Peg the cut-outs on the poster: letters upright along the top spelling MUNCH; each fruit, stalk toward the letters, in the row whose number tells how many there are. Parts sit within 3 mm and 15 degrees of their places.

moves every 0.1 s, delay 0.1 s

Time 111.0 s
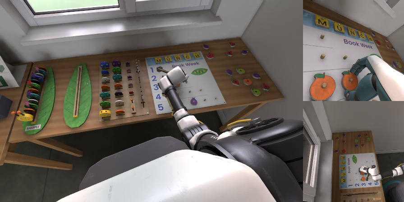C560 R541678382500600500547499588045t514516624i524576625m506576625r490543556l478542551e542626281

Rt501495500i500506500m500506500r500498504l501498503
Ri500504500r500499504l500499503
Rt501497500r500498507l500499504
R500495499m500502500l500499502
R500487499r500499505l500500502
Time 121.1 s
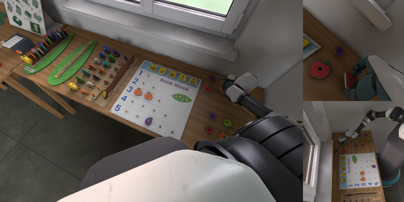C560 R603672366500600500524500597035t515521624i523570625m506571625r490542557l478542551e606597266

R433500487500467501500
R435498484500466501500
R437496482500465501500
R440494481500466501500
R441494481500466501500
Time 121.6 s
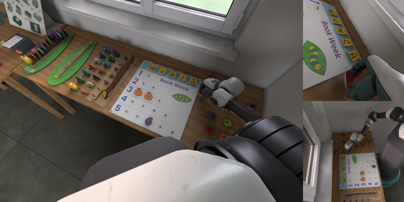C560 R572671358500600500468500595035t515521624i523570625m506571625r490543556l478542551e603601261

R442493481500467500500
R442493482500467500500
R440494481500466501500
R439495482499466501500
R436495482499465501500
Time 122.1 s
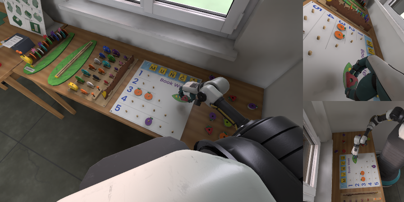C560 R543669348500600500422500562035t515521624i523570625m506571625r490543556l478542551e592612261

R435496482500465500500
R436498482500465500500
R441501483499467500500
R448504485499471501500
R457505487500477501500
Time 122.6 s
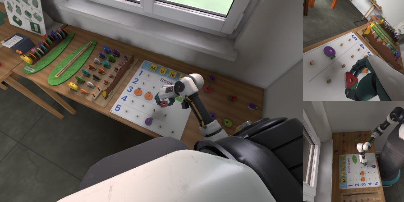C560 R514669340500600500400500510035t515521624i523570625m506571625r490543556l478542551e561627265

R467506490500482500500
R479504493500488500500
R490502496
hold
hold
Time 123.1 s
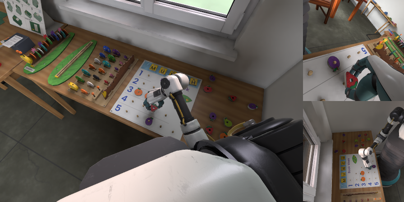C560 R505671337499600500400499492035t515521624i523570625m506571625r490543556l478542551e548629266

hold
hold
R500499500
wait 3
R501504498500500499500
R502509498
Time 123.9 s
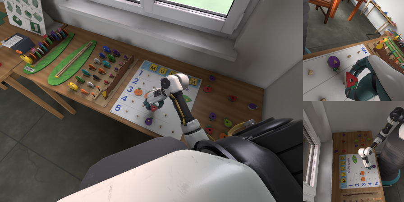C560 R505672337500600500400500492035t515521624i523570625m506571625r490543556l478542551e549629266

R502511498
R500509499
R499508499
R499508499t500513498i500494499m500494499
R499506500t500504500i500498500m500498500
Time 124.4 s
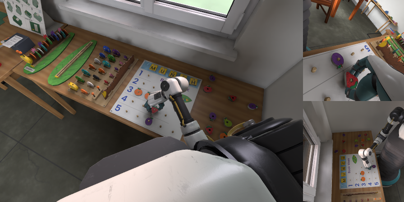C560 R506677336500600500400500492035t515521624i523570625m506571625r490543556l478542551e548629265

R500504500t500499500i500501500m500501500
Rt500497500i500503500m500503500
Rt500495500i500505500m500505500
Ri500507500m500507500r500500503l500499501
Rt500495500i500507500m500507500r500499504l501498505
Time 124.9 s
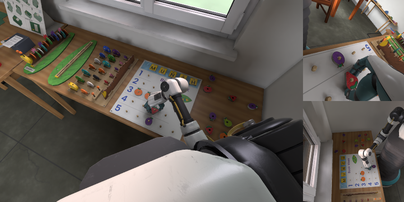C560 R506678337500600500400500492043t515517624i523575625m506575625r490542557l478541551e548629266

Ri500506500r500498507l500499504
R499496499i500504500m500503500r500499504l500499502
R499489499r500501503l500500502
R505481502500501500500t500494500i500507500m500507500r500500502
R515477507500504500500t500495500i500505500m500505500r500500502
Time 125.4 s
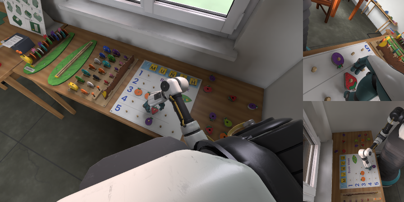C560 R506676336500600500400500492053t515513624i524581625m506581625r490541563l478540556e549629265

R530478514500507500500t500497500i500502500l500500502
R544481520500511500500r500499501
R555487524500513500500r500499501
R561493527500515500500r500499501l501500501
R564497528500516500500r500500501
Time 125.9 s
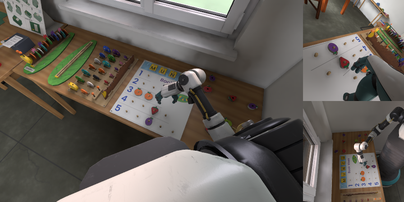C560 R528667347500600500401500511061t515509624i524585625m506585625r490540566l478540559e577620272

R564498528500516500500
R564498529500516499500l500499501
R564499529500516499500
R563501529500516500500
R564505529501516500500
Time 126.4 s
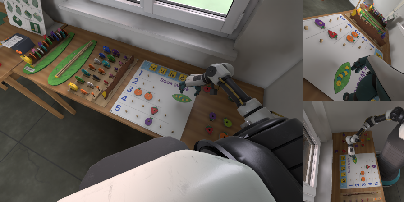C560 R557667359500600499406501535061t515509624i524584625m506585625r490540566l479539560e595605277

R560507527501515499500
R555509524501513499500
R544508520500511499500
R533508515500508500500
R520506509500505499500
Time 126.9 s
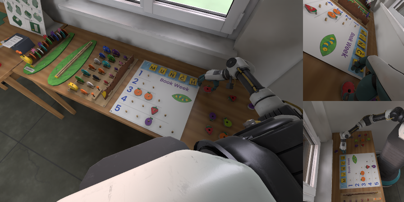C560 R586672372500600499417500556061t515509624i524584625m506585625r490540566l478539560e597598286

R509503503
hold
R499498498501500500500
hold
hold
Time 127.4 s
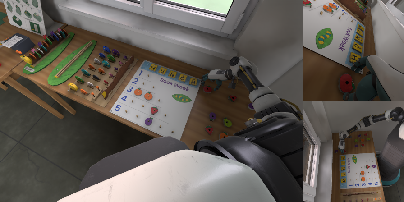C560 R588673373500600500418500558061t515509624i524584625m506585625r490540566l478539560e596598287

R499504499
R499510498
R498513498
R499512499t500505500i500495500m500495500
R499508499
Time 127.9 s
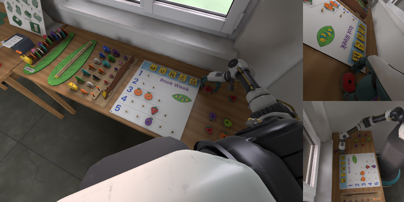C560 R588678373500600500418500558059t515510624i524583625m506584625r490540566l478539560e593601289

R499505499t500505500i500495500m500495500
Rt500504500i500495500m500495500
Rt500504500i500495500m500495500
Rt500499500i500495500m500495500
Rt500503500i500499500m500499500
Rt501510499i500497499m500497499r500500498l501501498
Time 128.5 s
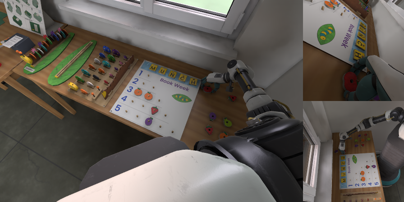C560 R588680373500600500418500558049t515512625i524577626m506577625r490540566l478539560e592601290

Rt501517498i499494499m500495499r500500497
R499500498t501517497i499493499m500494498r500500497l501500497
R498496498t501518497i499492499m500492498r500500497l500500497
R498488498i499491499r500500497
R494480501500501500500t501516498r500500497l500500498
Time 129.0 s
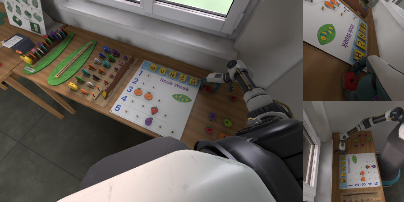C560 R588679373500600500418500558046t515516624i524577625m506577625r490540562l479540556e593601288

R484475504500502500500r500500497l501501498
R469476508500503500500
R456476512500505500500r500501497l500501498
R445482515500506500500
R440489516500506500500
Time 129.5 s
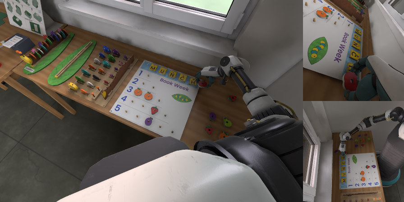C560 R572668378500600500422500563046t515515624i524577625m506577625r490541558l479541553e592603286

R437496517500506500500r499501499l500501498
R437498518500507500500
R436499518500507500500
R436498518500507500500r500501499
R437498517500506500500
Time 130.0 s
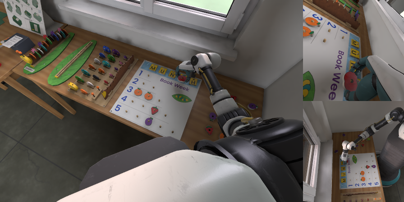C560 R542667387500600499430501571046t515515624i524577625m506577625r490542557l478542551e566616292

R437499517501506499500
R438500517501507499500
R437501517501507500500
R440503516500506500500
R446506514500505500500
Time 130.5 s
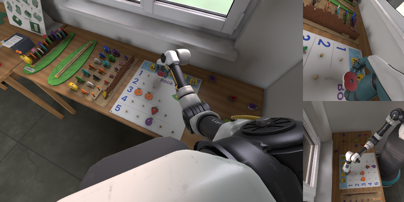C560 R514668395500600499438501578046t515515624i524577625m506577625r490542556l478542551e543617298

R457507511501505499500
R467508508501504500500
R479506505
hold
hold
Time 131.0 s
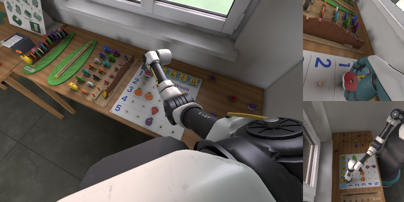C560 R497673400500600499443501582046t515515624i524577625m506577625r490542556l478542551e525610304

hold
hold
hold
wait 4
R500500497
R500503496
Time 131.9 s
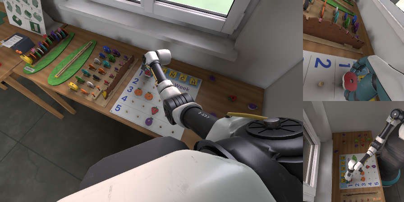C560 R497673400500600499442500582046t515515624i524577625m506577625r490542556l478542551e525611304

R500506497
R499507498
R499507499
R499508499t500513498i499494499m500494499r500501500
R500506499t500504500i500498500m500498500r500501500
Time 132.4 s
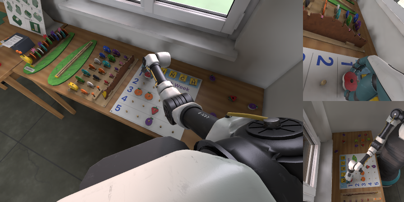C560 R497677399500600499442501582046t515515624i524577625m506577625r490543556l478542551e525610304

R500503499t500499500i500501500m500501500r500499500
Rt500497500i500503500m500503500r500499500
Rt500495500i500505500m500505500
Ri500505500m500506500r500499504l500498504
Rt500498500m500504500l500499503
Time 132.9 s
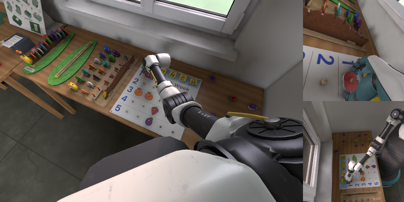C560 R497678399500600499442500582057t515510625i524582625m506582625r490541557l478541552e525610305

Rr500499507l501498506
R499495498501500499500
R499487498r500500504l500500503
R505480498501503500500t500502500i500499500m500499500r500500503l500500503
R517476498500508500500t501508500i499496500m500497500r500500501l500500501
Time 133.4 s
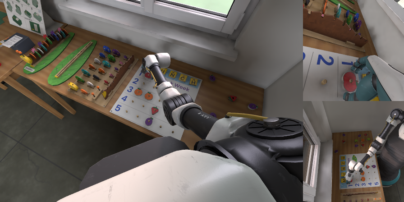C560 R497674399501600501443500583058t515510624i524583625m506584625r490541565l478539558e526612303

R534478497500515500500t500505500i500495500m500495500r500500501l500500501
R548480497500522500500t500505500i500497500m500497500
R559486495500527500500t499500500i500498500m500498500
R566492495500530500500t500505500i500497500m500498500
R570496495500532500500t500499500i500499500m500499500
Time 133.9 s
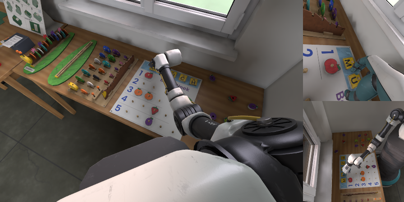C560 R522667398500600500478500598047t515517625i524578625m506579625r490541566l478539559e539619295

R569498496500532500500
R570498496500532499500i500501500
R570498495500532499500
R569498495501532500500
R570499495500532500500
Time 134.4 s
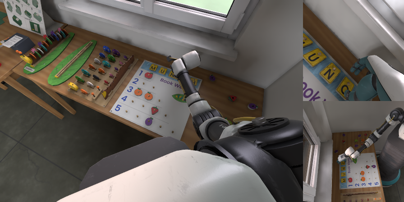C560 R556667396500600500532500595048t515515625i524578625m506578625r490541566l478539559e555619292

R570501495500532500500
R570504495500532500500
R567506495500530499500
R560507496500527499500
R548507497501523499500
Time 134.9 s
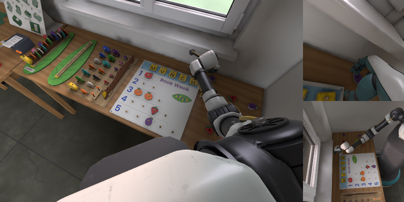C560 R590670394500600500575500566048t515515625i524578625m506578625r490541566l478539559e566613297

R535508497501517500500
R522505498500511500500
R510502498
R502498499500501499500
hold
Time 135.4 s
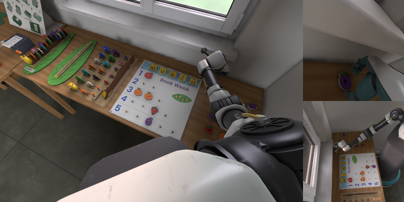C560 R601673393500600500586500552048t515515625i524578625m506578625r490541566l478539559e566610301

hold
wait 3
R498498499
hold
hold
hold
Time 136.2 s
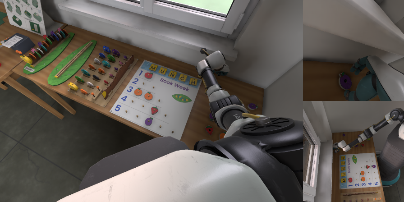C560 R600673394501600500585499552048t515515625i524578625m506578625r490541566l478539559e566610301

R500505500
R500512501500499501500
R500515500
R500513499t500505500i500495500m500495500
R499508499
R499504498t500505500i500495500m500495500
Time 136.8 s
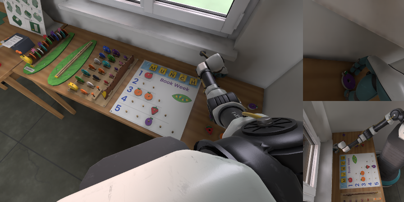C560 R601679394500600500585500553043t515518625i524575625m506576625r490541566l478539559e562609304

Rt500505500i500495500m500495500
R500500498i500495500m500495500
Rt500505500i500495500m500495500
Rt500501500i500501500m500495500
Rt500504499i500498499m500499499
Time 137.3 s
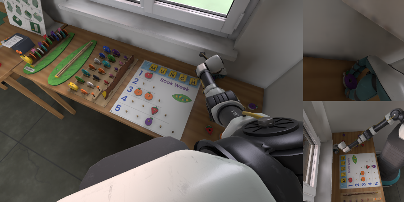C560 R601680395499600500585500553034t515520625i524570626m506569626r490541566l478539559e562608305

Rt501511498i499495499m500497499r500500499l501500499
Rt501517496i499492498m500495498r500500497l501500497
R499495498500500499500t502519496m500494498
R499487498i499492498r500500497l501500497
R498479495500501499500m500493497r500500497
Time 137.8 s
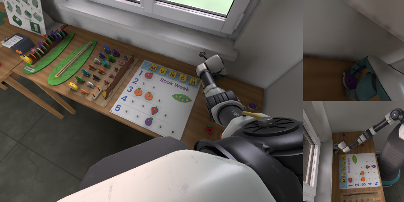C560 R601680394500600500585500553032t515522624i524569625m506568625r490540563l479539557e562608305

R495476487500502499500r500500497l500500498
R488477476500504500500r500500497l500500498
R484477467500506500500
R481482460500507500500t501517496m500493498r500501497l500501498
R479490455500508500500
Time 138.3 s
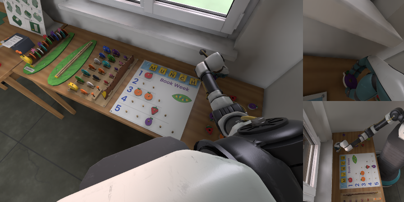C560 R596669385501600500588499547032t515522624i524570625m506568625r490540559l479540553e571615289

R477497453499509500500
R477499453499509500500r499501499l500501499
R477499453499509500500
R477499454500509501500
R478499456500509501500r500501499l500501499
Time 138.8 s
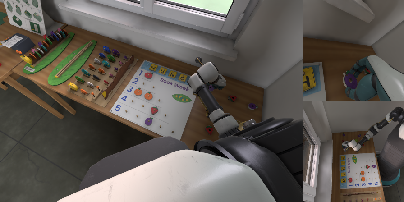C560 R585667362501600500594499534032t515522624i524570625m506568625r490542557l478541551e574621271

R480500460499508500500
R484501468499506500500
R488503476500505500500
R492504485
R496502492
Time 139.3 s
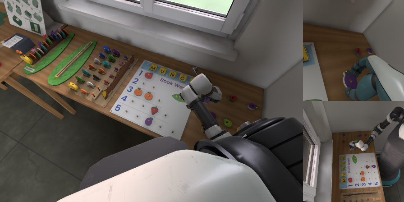C560 R578668346501600500597499523032t515522624i524570625m506568625r490543556l478542551e570625261

R498500498
R499499500499500500500
hold
hold
hold
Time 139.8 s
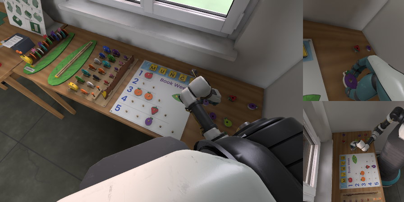C560 R577669345501600500597499523032t515522624i524570625m506568625r490543556l478542551e570625260

hold
R499499501
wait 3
B500502499
B501510497
B503521493
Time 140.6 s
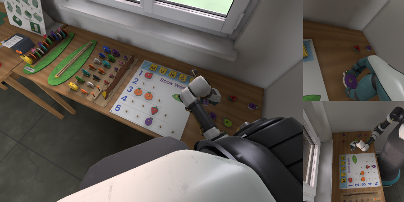C560 R577669345500600499597500523032t515522624i524570625m506568625r490543556l478542551e568625260

B505533488
B506543484
B507551482
B508558480
R501500501 B509563477
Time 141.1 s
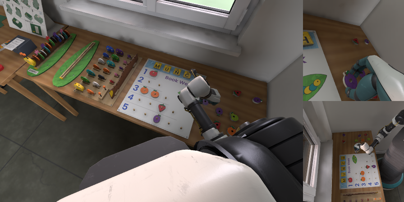C560 R576669345501600500597500523032t515522624i524570625m506568625r490543556l478542551e565625259

B510565476
B510566476
B510566476
B509563477
B509558479
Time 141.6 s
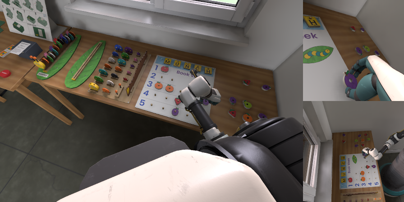C560 R577669345501600500597499523032t515522624i524570625m506568625r490543556l478542551e567625259

B507551482
B506542485
B504533488
B503522492
B502511496
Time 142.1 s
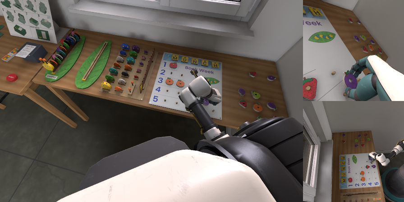C560 R578669345501600500597499523032t515522624i524570625m506568625r490543556l478542551e571625261

hold
hold
hold
hold
hold
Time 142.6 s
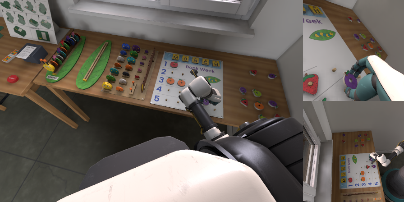C560 R577670345500600499597500523032t515522624i524570625m506568625r490543556l478542551e569625260

Rt502516497i499491498
hold
hold
R498501498500502500500
R497503495500505501500
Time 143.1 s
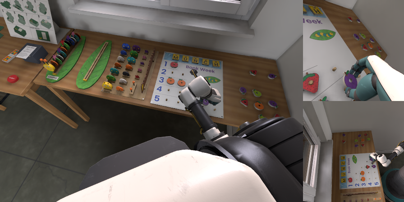C560 R577669345501600500597499523032t515522624i524569625m506568625r490543556l478542551e570625261

R495505492500507501500
R494505491500508500500
R494505491500507499500
R496504494500506500500
R498505497500503500500
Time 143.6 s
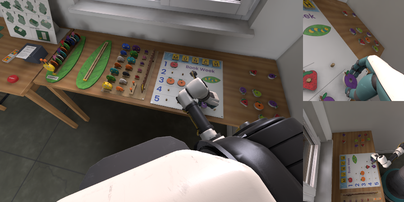C560 R575672341500600500599500511032t515522624i524569625m506568625r490543556l478542551e566626259

R499505499
R499506499
R499507500
R499508500
R499508500t501513498i499493499m499495499
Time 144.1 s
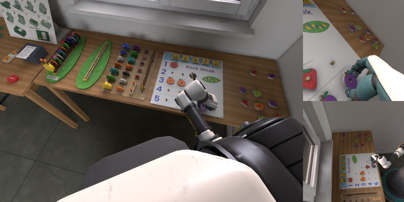C560 R575676341500600500600500509032t515522624i524569625m506568625r490543556l478542551e564627259

R499506500t500504500i500498500m500498500
R499503500t500499500i500501500m500501500
R499501500t500497500i500503500m500503500
Rt500495500i500505500m500505500
Rt501495500i500505500m500506500r500500503l500498503
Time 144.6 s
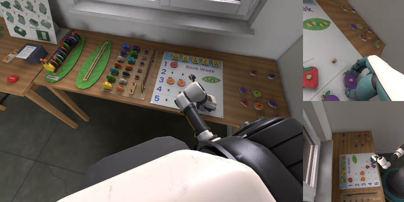C560 R575678341500600500600500509036t515520625i524572626m506571625r490543556l478542551e564627259

Rt501495500i500504500r500499504l500499503
Ri499503500m500503500r500498507l501498505
R499496499i499503500l501499503
R499488499r500501503
R506481499t500498500i500502500m500503500r500500502l500500502
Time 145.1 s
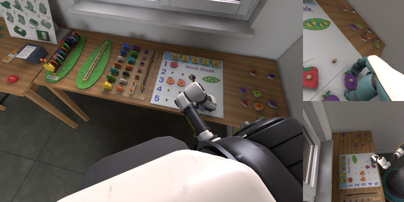C560 R575678341500600500600500509047t515515625i523578625m506576625r490541563l479540556e564627259

R516478499t500499500m500502500r500500502
R532480497t499500500l500500502
R546483495500499500500t500501500r500499501l500500502
R558488493500498500500
R563494492500497500500
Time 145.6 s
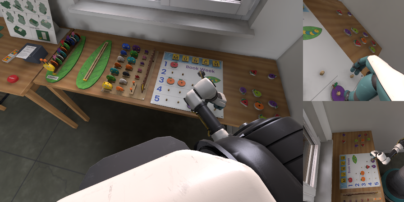C560 R589669339500600500599500510049t515515625i523579625m506578625r490540566l478540559e588615258

R566499492500497500500l501499501
R567501492500497500500
R567501492500497500500
R567502493500497499500
R568503493500497499500
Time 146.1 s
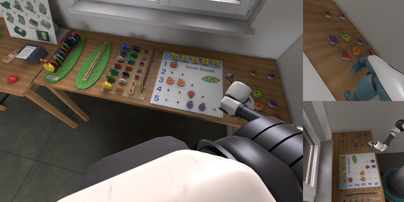C560 R622670335500600500599500515049t515515625i523579625m506578625r490540566l479539560e616579263

R568505493500497500500
R568504491500495500500
R569502487500493500500
R564500484500492499500
R557498483501492499500
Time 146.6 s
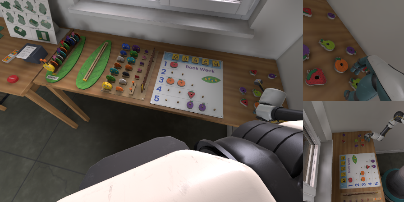C560 R657673330499600499597501524049t515515625i523579625m506578625r490540566l479539560e620567267

R546498484501492499500
R534498486500492499500
R520499490500494499500
R509498495
hold
